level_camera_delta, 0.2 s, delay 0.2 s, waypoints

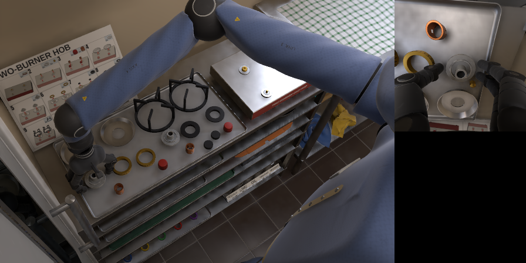R -287 1199 557, 0 100 0, -83 0 -56, 74, tips 0 -49 176, 15 48 178, -15 48 178. Base. Camera 1229, 4 85 53, 100 -4 0

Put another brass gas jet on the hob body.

R500503500500502500495t500504500i500496500m500496500 B500500500
